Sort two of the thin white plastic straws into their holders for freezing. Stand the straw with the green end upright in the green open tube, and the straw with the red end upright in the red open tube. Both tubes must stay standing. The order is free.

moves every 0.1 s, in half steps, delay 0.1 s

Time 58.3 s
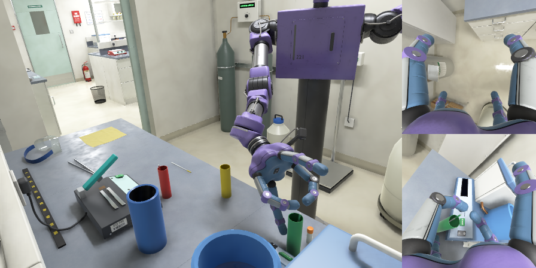C524 R548604378534535413407500464019t500480663i628500671m500519663r358500660 L676539439494583444401500510195t500610679i610500679m500390679r390500679

R474414512515500505500t500484512i511500492m500515511r498500499
R460410515522500507500i506500495m500506504r497500498
R453418517525500511500t500495503i503500497r497500498
R453438517525500509500t500499501m500501501
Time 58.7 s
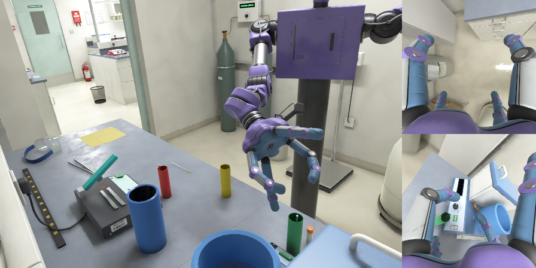C524 R543588381532544416407500464066t500458677i644500660m500543677r356500659 L676539439494583444401500510195t500610679i610500679m500390679r390500679

R458456514518500506500m500501501
R466470512513500505500t500499500
R479482509509498504500t500499500
R489488505
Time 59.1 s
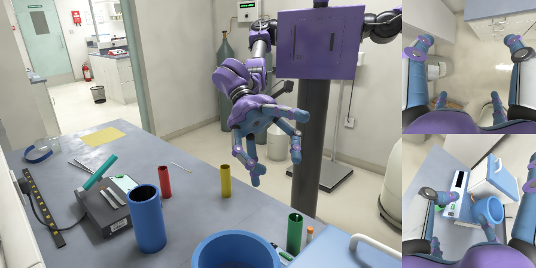C524 R534578385529558424407500464070t500456678i645500658m500545678r354500657 L676539439494583444401500510195t500610679i610500679m500390679r390500679

hold
hold
hold
hold
